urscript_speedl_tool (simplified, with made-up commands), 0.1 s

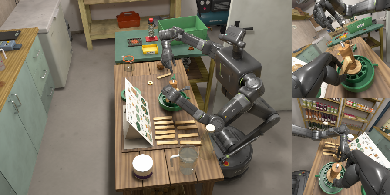R 142 997 1433, 35 93 -10, -30 1 -95, 43, tips 15 7 124, 15 86 125, 6 43 74, -10 41 65, -21 39 59. L 126 1135 1313, 15 92 35, 35 28 -89, 9, tips 16 -31 124, 16 -64 125, 7 -45 63, -10 -43 56, -22 -42 51. Base. Camera 1286, -2 66 75, 100 4 0

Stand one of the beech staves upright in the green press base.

right: speedl(in_tool([0.054, -0.103, -0.042, -0.08, -0.21, 0.22]), a=5)
right: rq_move(141)
right: set_thumb([0.000, 0.000, 0.000])
right: set_index([0.000, 0.000, 0.000])
right: set_middle([0.000, 0.000, 0.000])
right: set_ring([0.000, 0.000, 0.000])
right: set_little([0.000, 0.000, 0.000])
left: speedl(in_tool([-0.020, -0.048, -0.021, -0.04, 0.65, -0.34]), a=5)
left: rq_move(255)
left: set_thumb([0.000, 0.000, 0.000])
left: set_index([0.000, 0.000, 0.000])
left: set_middle([0.000, 0.000, 0.000])
left: set_ring([0.000, 0.000, 0.000])
left: set_little([0.000, 0.000, 0.000])
set_base([0.000, 0.000, 0.00])
